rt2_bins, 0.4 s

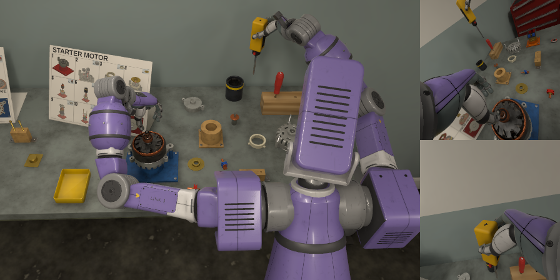R 690 60 427, 33 63 -71, 93 -34 13, 34, tips 24 28 127, 21 79 127, 3 75 128, -13 71 123. L 474 432 233, 0 -1 -100, -70 72 -1, 48, tips 15 -16 125, 23 -78 126, 6 -78 125, -10 -40 66. Base. Camera -467 290 1151, 68 -4 -73, -4 -100 2

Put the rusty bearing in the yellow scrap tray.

0 128 128 128 128 128 128 203 128 128 128 128 128 128 128 128 128 128 128 128 127 133 121 129 129 128 127 128 128 128 128 128 128 128 128 128 128 128 128 128 128 128
